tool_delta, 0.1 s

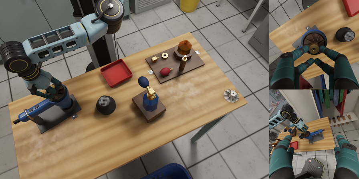R -605 413 459, 52 60 -61, -86 34 -39, 112, tips 19 -66 131, 19 66 131, -19 66 131, -19 -66 131. L -349 631 322, 0 100 0, 100 0 -6, 23, tips 19 20 131, 19 -20 131, -19 -7 127, -19 8 127. Base. Camera 824, -3 89 46, 100 4 0

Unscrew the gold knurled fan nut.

R500500500500500500500 L500502500500500490509t500505500i500495499m500489502r500510502 B500500500
